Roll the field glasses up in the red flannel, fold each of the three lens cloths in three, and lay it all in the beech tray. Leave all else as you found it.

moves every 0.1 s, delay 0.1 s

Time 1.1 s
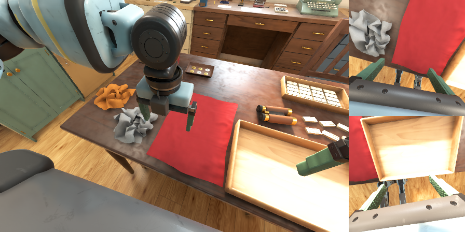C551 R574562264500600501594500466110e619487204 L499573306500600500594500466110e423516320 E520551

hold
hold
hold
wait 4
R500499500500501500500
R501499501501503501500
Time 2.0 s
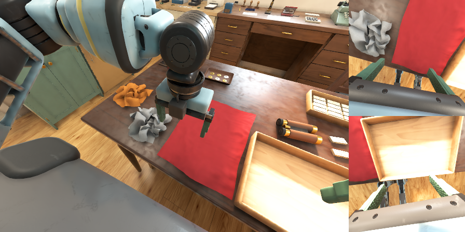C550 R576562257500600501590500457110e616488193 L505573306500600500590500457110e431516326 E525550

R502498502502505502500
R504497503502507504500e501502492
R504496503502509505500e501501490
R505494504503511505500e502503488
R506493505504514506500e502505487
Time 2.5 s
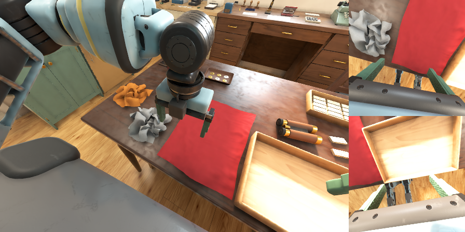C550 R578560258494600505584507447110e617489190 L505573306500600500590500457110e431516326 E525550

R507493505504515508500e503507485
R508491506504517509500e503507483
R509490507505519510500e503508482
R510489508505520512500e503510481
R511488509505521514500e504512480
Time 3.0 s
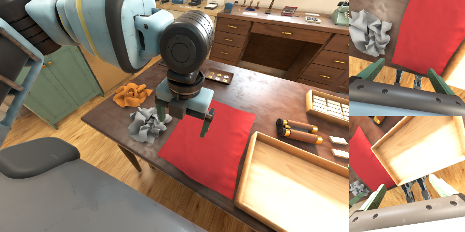C550 R583555262481597517561525425110e618492181 L505573306500600500590500457110e431516326 E525550

R513487510506523515500e504514480
R515485511506524516500e505516479
R517484511506524518500e505519480
R518483511506524521500e505521480
R519483512506525523500e505523481
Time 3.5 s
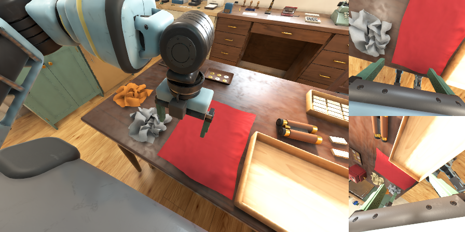C550 R591547267464585539512546412110e621500170 L505573306500600500590500457110e431516326 E525550

R521482513506525525500e505525483
R523482513505524527500e506528486
R525482514505523529500e506529489
R527483514504523530500e506531491
R527484515504521532500
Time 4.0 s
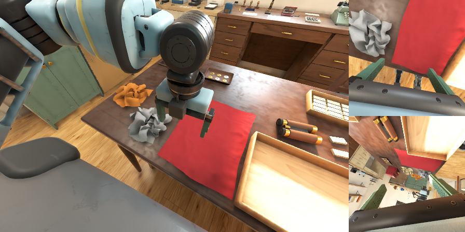C550 R605537275452554569443541429110e624518161 L505573306500600500590500457110e431516326 E525550

R528485516504519534500e507533499
R529488518503518536500e507534503
R528490520501516538500e508534509
R526491523501514539500
R524492527501511541500e508533518
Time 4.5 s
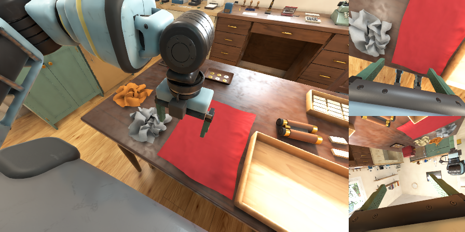C550 R619531283452520586412497452110e627533162 L505573306500600500590500457110e431516326 E525550

R521493532501508544500e508533525
R515489538502506546500e507531531
R508489537503503543500e505527531
R502489531504501536500e503520528
R500491525504501530500e501518522
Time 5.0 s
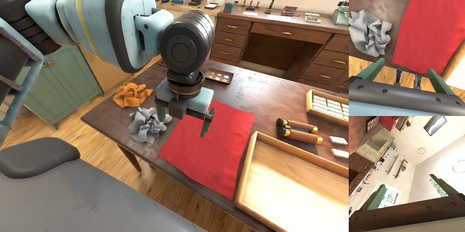C550 R627525303464477590441430459110e631551179 L505573306500600500590500457110e431516326 E525550

R500493519504502526500e499517517
R500497516503502523500e498516514
R500501515501502521500e498515512
R499505514499502520500e497516511
R499509514497501519500e496517510
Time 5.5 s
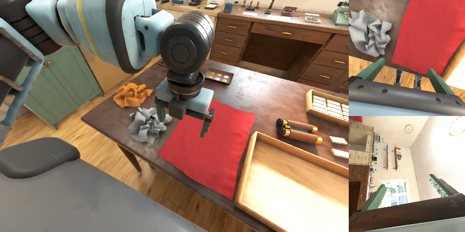C550 R627525312480462590474413458110e631560187 L505573306500600500590500457110e431516326 E525550

R499514515495501519500e496516510
R496520517492500519500e496515511
R493526519489499519500e495515513
R490532523485497518500
R484543529480495518500e495512521
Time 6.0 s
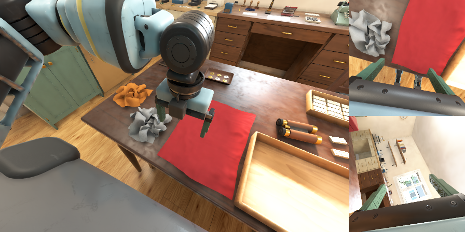C550 R624538322491474596507404474110e628568194 L505573306500600500590500457110e431516327 E525550

R478551533475493517500e495510527
R473553532472492514500
R472550528472491510500
R474547522472492506500e498490530
R477544517472493504500e499485529
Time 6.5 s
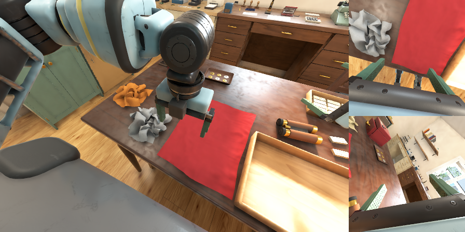C550 R612562336480515597530407520110e626570206 L505573306500600500590500457110e431516326 E525550

R480540511472495502500e498484529
R484536506473496500500e498482527
R488531501474496498500e497480526
R491526496474497497500e496481524
R494521493475499497500e496479523
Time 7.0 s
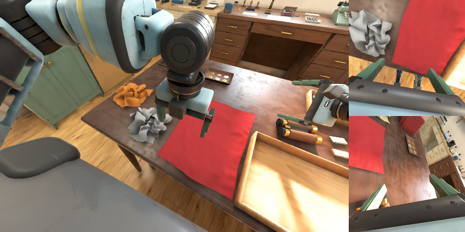C550 R602583340472562573527432568110e625559224 L505573306500600500590500457110e431516326 E525550

R498518491477500496500e496478521
R501513489479500495500e495479520
R503508486480500494500e495479517
R506505485480501494500e494479517
R507501485482502494500e494480516
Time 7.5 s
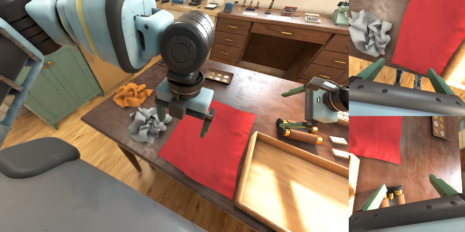C550 R603589334478586546523459588110e623550232 L505573306500600500590500457110e431516326 E525550

R508498485484503494500e495480512
R509496486485503494500e494481512
R510494486486503494500e494482510
R509493486488503495500e495483509
R509492487489503495500e495485508
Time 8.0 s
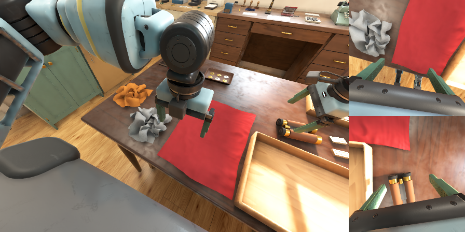C550 R608587325491598518526485595110e620538239 L505573306500600500590500457110e431516326 E525550

R508491489490503495500e495488506
R507491490492503496500e496488506
R507492491493503497500e497490503
R505493492494502497500e497491502
R504494494495502497500
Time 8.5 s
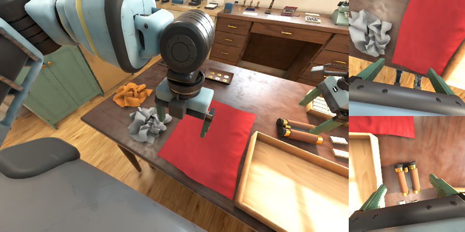C550 R612582320498600503530498595110e617532241 L505573306500600500590500457110e431516326 E525550

R503495497497501498500
R502498498
R501499499499500500500
hold
hold
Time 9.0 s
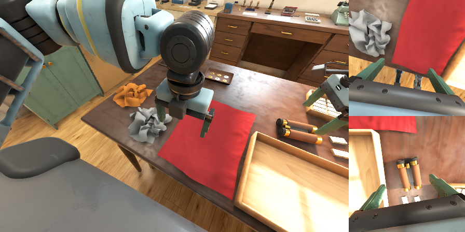C550 R612581319500600500531500595110e617531242 L505573306500600500590500457110e431516326 E525550

R501501500
R503508501
R505515502500501500500
R505522503
R505526503
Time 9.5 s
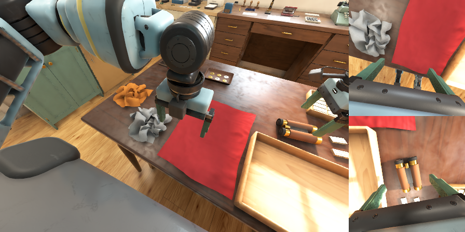C550 R614585319500600500532500595110e617532243 L505573306500600500590500457110e431516326 E525550

R504527502
R502525501
R500524501e499508501
R500522501
R500517500
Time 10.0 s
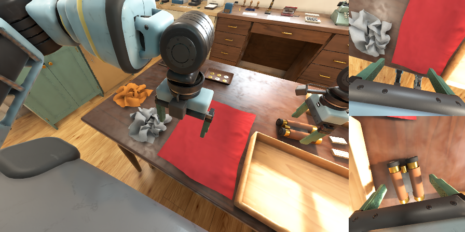C550 R615599320500600500532500595110e616539244 L505573306500600500590500457110e431516327 E525550

R500512499
R500506500
hold
hold
R500499500500500500460
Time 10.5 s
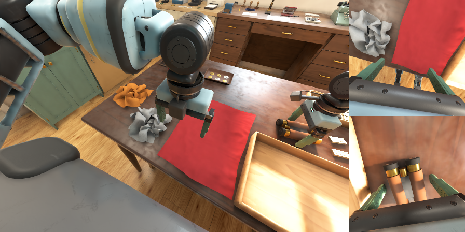C550 R615604320500600500532500595110e616542244 L505573306500600500590500457110e431516327 E525550

R500499500500500500460
R500500500500500500460
R500500500500500500467
hold
hold
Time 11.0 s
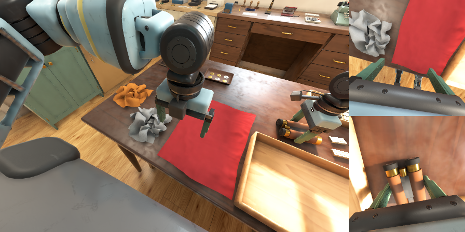C550 R615604320500600500532500595078e616542244 L505573306500600500590500457110e431516327 E525550

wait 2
R500495500500501500500 L499501499500503500496
R500488500 L498502499500507500491
R497480500501501500500 L497502499500509500500
R493475500500502500500 L496503498500510500496
R487474499500502500500 L495503498500512500500
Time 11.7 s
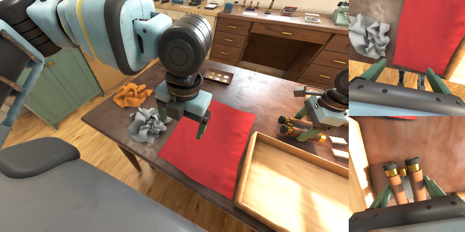C550 R614598320500600500534500594078e617540243 L504574306500600500585500448097e430517327 E525550

R481479499500502500500 L495504498500513500496
R475485498500503500500e499488501 L495504498500514500500
R470490498500503500500 L495504497500515500495
R466492498500502500500 L494504497500516500500
R462493498499502500500 L494505497500517500496
